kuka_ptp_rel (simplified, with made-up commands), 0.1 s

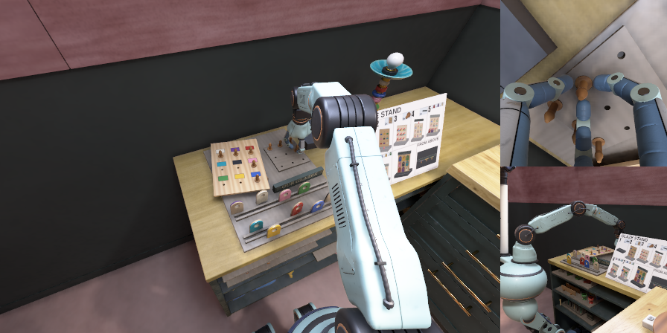R joints 22 55 56 -2 57 -129, 604 -270 44, 3 -10 -99, -33 94 -11, 28, tips 0 -22 147, 19 10 146, -19 11 146. Torso joints 270. Base. Camera 45 180 697, 61 -25 -75, -38 -92 0

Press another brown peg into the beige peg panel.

PTP_REL {A1 -0.01, A2 0.00, A3 0.22, A4 -0.01, A5 -0.22, A6 0.02}
GRIP(28.1)
